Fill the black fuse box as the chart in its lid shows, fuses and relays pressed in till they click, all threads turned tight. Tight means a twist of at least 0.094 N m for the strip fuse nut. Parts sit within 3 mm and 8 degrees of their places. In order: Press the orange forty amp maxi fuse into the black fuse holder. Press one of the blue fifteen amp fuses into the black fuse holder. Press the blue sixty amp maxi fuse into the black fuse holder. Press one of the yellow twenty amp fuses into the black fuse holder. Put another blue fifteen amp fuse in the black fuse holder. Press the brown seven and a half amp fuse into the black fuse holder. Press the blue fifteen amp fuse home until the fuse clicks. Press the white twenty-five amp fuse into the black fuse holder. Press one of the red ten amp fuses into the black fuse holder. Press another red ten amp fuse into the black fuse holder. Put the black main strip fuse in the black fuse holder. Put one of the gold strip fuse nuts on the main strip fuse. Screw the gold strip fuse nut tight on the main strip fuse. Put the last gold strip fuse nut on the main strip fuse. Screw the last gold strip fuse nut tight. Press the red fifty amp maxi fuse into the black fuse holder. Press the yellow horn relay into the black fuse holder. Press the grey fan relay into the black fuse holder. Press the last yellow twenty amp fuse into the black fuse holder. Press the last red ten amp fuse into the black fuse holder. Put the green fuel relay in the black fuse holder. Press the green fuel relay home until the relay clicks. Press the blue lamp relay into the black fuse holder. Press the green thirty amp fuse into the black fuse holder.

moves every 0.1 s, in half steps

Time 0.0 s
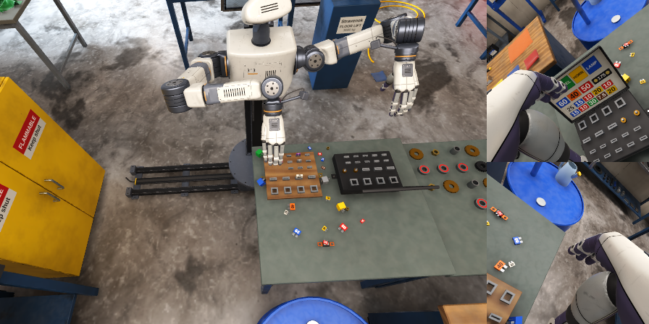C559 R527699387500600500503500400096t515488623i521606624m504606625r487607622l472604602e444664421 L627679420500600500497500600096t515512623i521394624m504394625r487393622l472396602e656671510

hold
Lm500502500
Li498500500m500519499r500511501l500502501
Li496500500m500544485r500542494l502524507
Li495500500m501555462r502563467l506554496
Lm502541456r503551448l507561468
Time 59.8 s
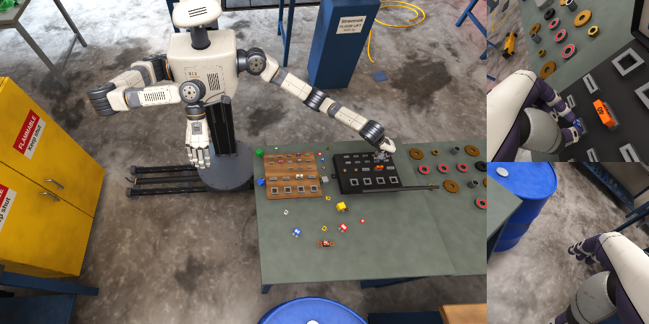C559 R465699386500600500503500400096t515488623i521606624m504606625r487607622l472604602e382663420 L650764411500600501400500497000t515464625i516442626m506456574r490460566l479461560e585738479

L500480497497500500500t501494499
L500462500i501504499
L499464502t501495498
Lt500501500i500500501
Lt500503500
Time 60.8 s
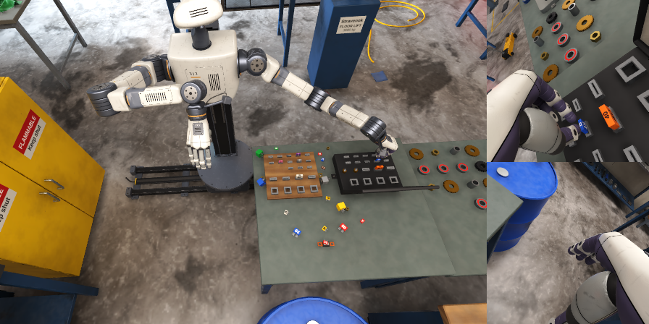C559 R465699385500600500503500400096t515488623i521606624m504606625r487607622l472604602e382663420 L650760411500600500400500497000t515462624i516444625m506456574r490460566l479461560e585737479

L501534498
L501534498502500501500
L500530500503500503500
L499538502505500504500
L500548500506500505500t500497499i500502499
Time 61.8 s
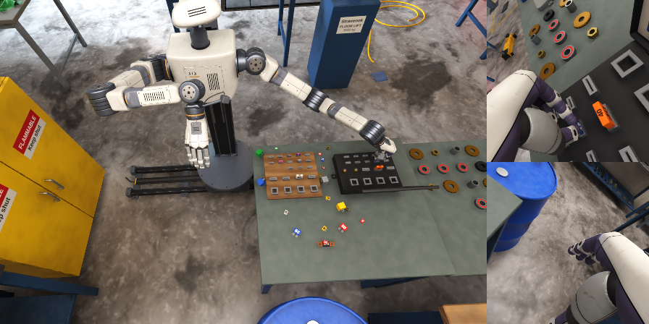C559 R464698386501600500503500400096t515488623i521606624m504606625r487607622l472604602e382663420 L650764411500600501400500498000t515462624i517450623m506456570r490460562l479461556e584738478

L497550500
L499528502503500503500t501490497i500504499m500500497r500499497l500499498
L502506501498500499500t501489497i500505499m500500497l500500498
L502482501t502488496i501506498m500500497r500499497l500500498
L500460503498500499500m500500497l500499498
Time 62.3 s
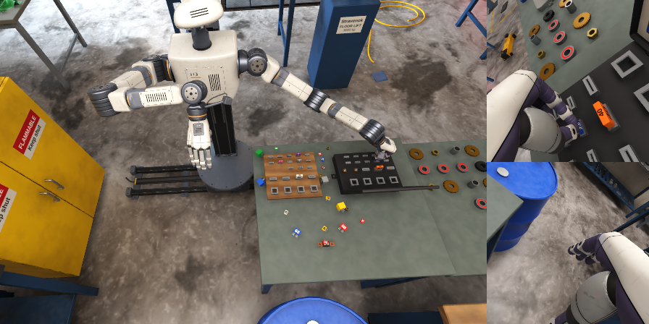C559 R466699385500600500503500400096t515488623i521606624m504606625r487607622l472604602e382663420 L650762411500600501400500498000t514460624i517450624m506456566r490459559l479460553e585739479

L499462502t501502501i499494502m500503505r500501507l500501506
L497484500m500502505
Lm500501505
Lt500501500m500500502
Lm500500502
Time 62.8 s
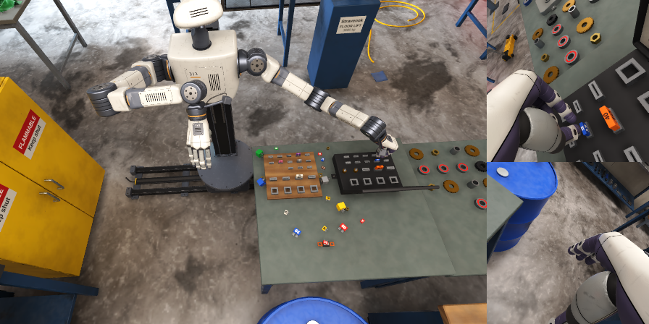C559 R466699385500600500503500400096t515488623i521606624m504606625r487607622l472604602e382663420 L650759411500600500400500498000t515462624i516444626m506458571r490460566l478461559e585737479

hold
Lm500499502e511488509
L500498500e523468522
Le531454531
Lm500499501e531448528
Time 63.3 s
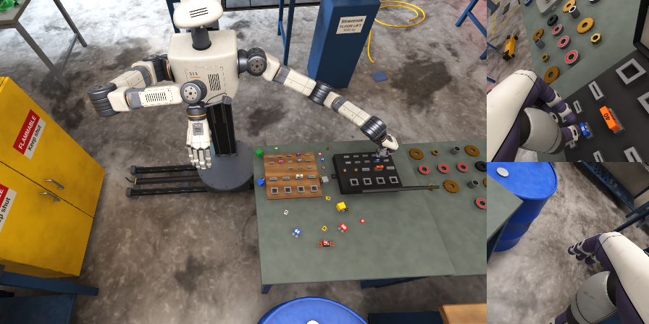C559 R466699385500600500503500400096t515488623i521606624m504606625r487607622l472604602e382663420 L650759411501600500400501498000t515462624i516444626m506457573r490460566l479461559e589731483

Le528446526
Le525442523
L498500499e522442518
Le518444513
L500500500e514456509
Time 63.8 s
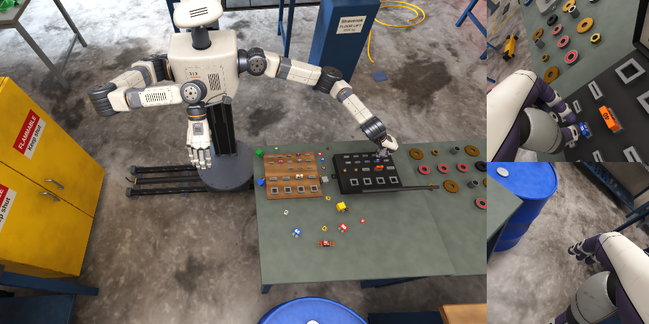C559 R466699385500600500503500400096t515488623i521606624m504606625r487607622l472604602e382663420 L650759411501600500400501498000t515462624i516444626m506457574r490460566l479461559e595717489

hold
L500500500
hold
hold
L497500500t500501500i500499500
L477500494497502503500t500508500i499491500
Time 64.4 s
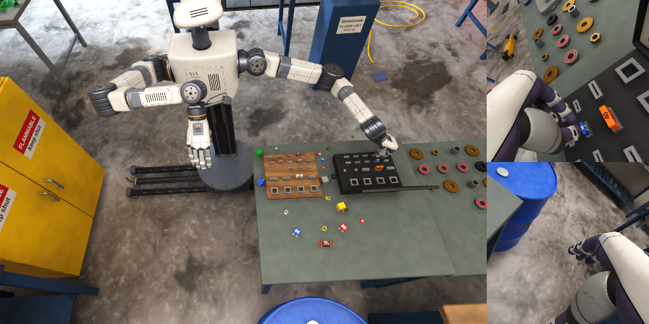C559 R466699385500600500503500400096t515488623i521606624m504606625r487607622l472604602e382663420 L649759411500600500400500498000t515463624i516444626m506457574r490460566l478461559e596714489

L452498486493506505500t500508500
L421496476489512507500
L399494468487516510500t500503500
L383494462485518511500
L380496463485520511500
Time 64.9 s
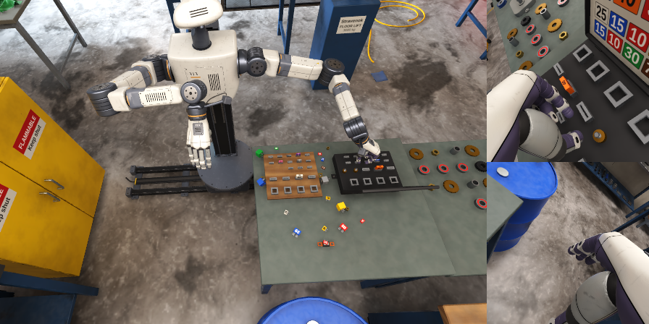C559 R466699385500600500503500400096t515488623i521606624m504606625r487607622l472604602e382663420 L625757402493599489401494511009t515471624i515436626m507456574r490460566l478461559e597711494

L377498463483520512500e501498506
L379496461481518510500e498508499
L382496457481518510500e492534488
L385496451481520510500
L396498437481520510500
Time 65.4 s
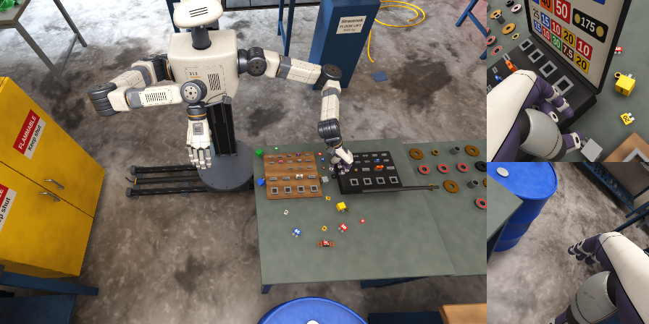C559 R466699385500600500503500400096t515488623i521606624m504606625r487607622l472604602e382663420 L593756390481595475405489530009t515471624i515436626m507456574r490460566l479461559e596717492

L403500422481518507500
L414500410481518507500
L421502401481518507500
L428502399479516506500
L428502399478516505500
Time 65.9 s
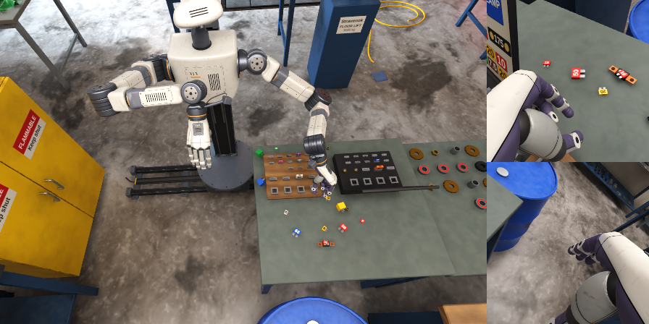C559 R466699385500600500503500400096t515488623i521606624m504606625r487607622l472604602e382663420 L571756364471588462412491546009t515471624i515436626m507456574r490460566l479461559e585735473

L428502399478516505500
L432508404478516505500
L443536419476516504500e458530465
L461564441476514504500
L482574472482510503500
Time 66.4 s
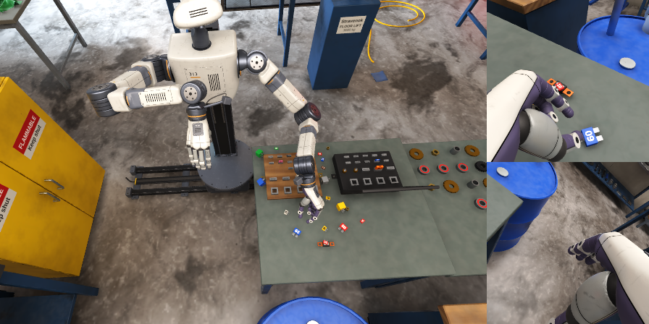C559 R465699385500600500503500400096t515488623i521606624m504606625r487607622l472604602e382663420 L556764342461578451420498560009t515471624i515436626m507456574r490460566l479461559e572744460

L497566495489506501500
L505536504
L503514503
hold
hold
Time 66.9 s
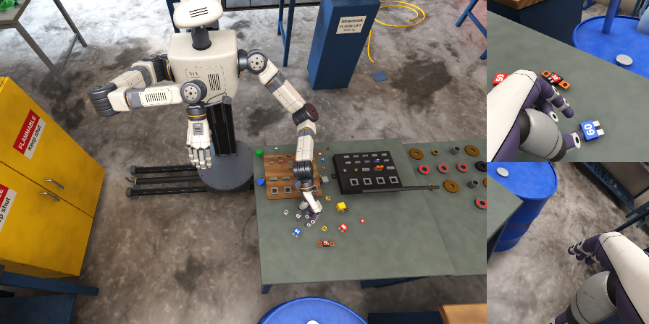C559 R465699385500600500503500400096t515488623i521606624m504606625r487607622l472604602e382663420 L556771342461576449421500561009t515471624i515436626m507456574r490460566l479461559e571748463

hold
hold
hold
L503500500
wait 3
L492508491
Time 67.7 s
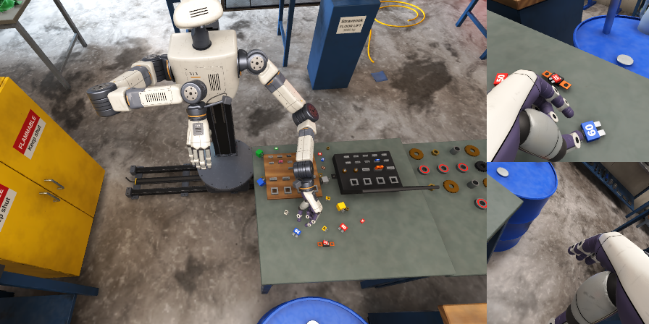C559 R466699385500600500503500400096t515488623i521606624m504606625r487607622l472604602e382663420 L556771342461577449421500561009t515471624i515436626m507456574r490460566l479461559e571748463

L483516480500498500500
L476526472
L476530472500498500500
L484528482
L495524493
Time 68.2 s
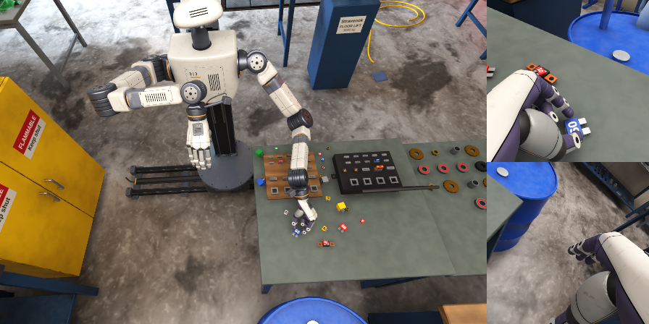C559 R465699385500600500503500400096t515488623i521606624m504606625r487607622l472604602e382663420 L552778336462577449420500560009t515471624i515436626m507456574r490460566l479461559e564750458

L502514501
hold
hold
Lt499495500i500501500
hold
Lt499495500
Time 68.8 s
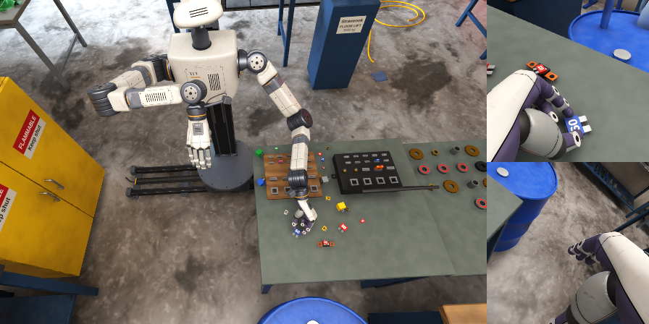C559 R465699385500600500503500400096t515488623i521606624m504606625r487607622l472604602e382663420 L552779336462576448420500560008t516469625i515435626m507456574r490460566l479461559e564751458

Lt499494500
hold
Lt500494500
Lt500493499
Lt499493499
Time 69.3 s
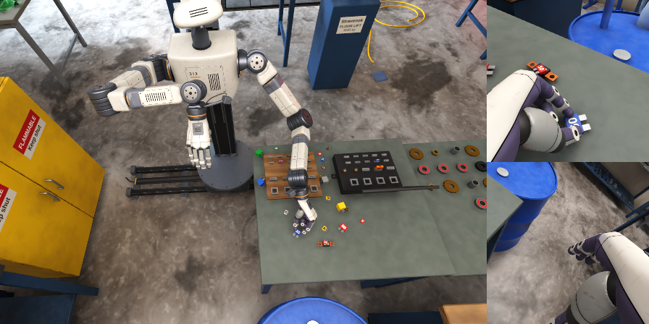C559 R465699385500600500503500400096t515488623i521606624m504606625r487607622l472604602e382663420 L552779336462576448420500560001t517463625i515436626m507456574r490460566l479461559e564751458

Lt499496499i500504499
Lt499492497i501510498m500500498r500500499l500500499
Lt500487495i502515496m500500497r500500497l501500497
Lt500485494i502516495m500500497
L500504500502500501500m500500497r500500497l501499497
L500496500m500500497r500500497l501499497
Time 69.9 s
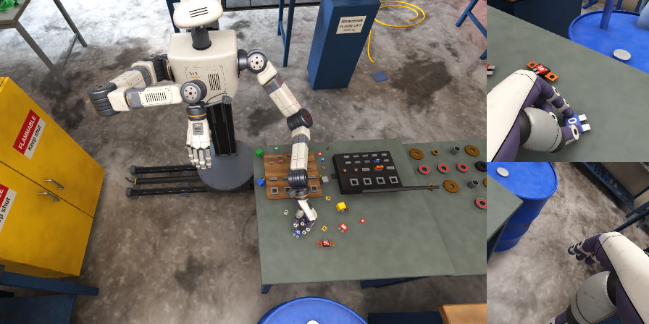C559 R465699385500600500503500400096t515488623i521606624m504606625r487607622l472604602e382663420 L552779336461576448420500560001t516462625i515436626m507456570r490460562l479460556e564751458

L500486500m500500497r500500497
L498470499t500486495i502514495m500500497r500500497l500500498
L500462500t500491497i501509497m500500497r500500497l500500498
L500472500t500492498i501508498m500500497r500499498
Lm500500497l500499499
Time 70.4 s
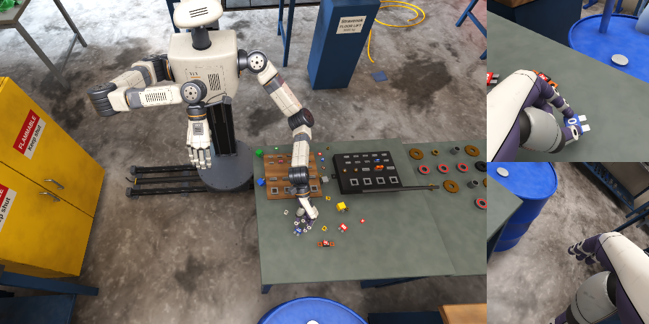C559 R466699385500600500503500400096t515488623i521606624m504606625r487607622l472604602e382663420 L552772336461577449420500560001t515463625i515436626m507456566r491460558l479460553e565749457

Lr499498500
Lr499498500
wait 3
L498500499
hold
hold
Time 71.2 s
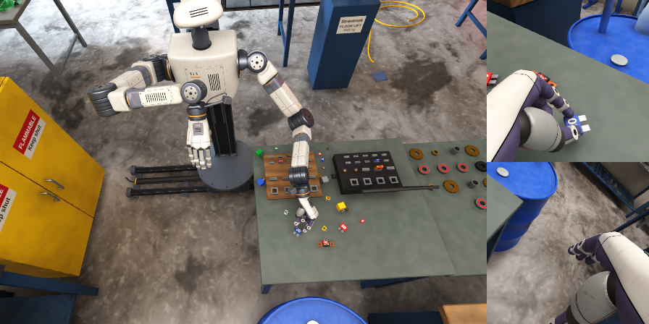C559 R466699385500600500503500400096t515488623i521606624m504606625r487607622l472604602e382663420 L551772336461577449420500560001t515463625i515436626m507456564r490458558l479459552e565749457

hold
L500476500e510488498
L500448500
L500414500t501491497m500500501
L500390500t500492497
